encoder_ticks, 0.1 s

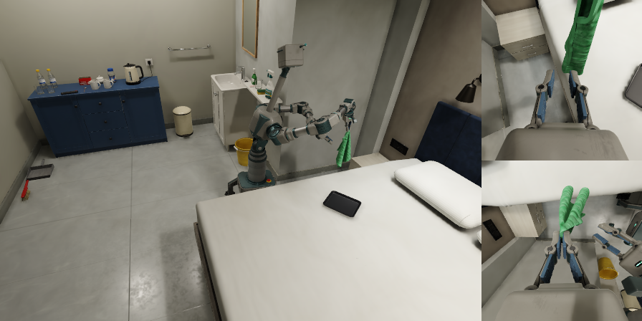R joints 143 37 -108 77 108 -89 126, 641 -242 970, 23 1 -97, -97 -4 -23, 2. L joints 114 -8 -90 95 46 -89 91, 547 -196 845, 75 -16 -64, -22 -98 -1, 27. Torso joints 133. Base. Camera -490 -1933 1956, 15 81 -57, 98 -17 0
3678,2464,820,2929,3282,1030,3478,2,3348,1963,1024,3131,2569,1031,3082,27,133,0,0,2048

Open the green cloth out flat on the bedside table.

3678,2464,820,2928,3282,1030,3479,0,3343,1956,1011,3127,2547,1037,3091,27,133,0,0,2048
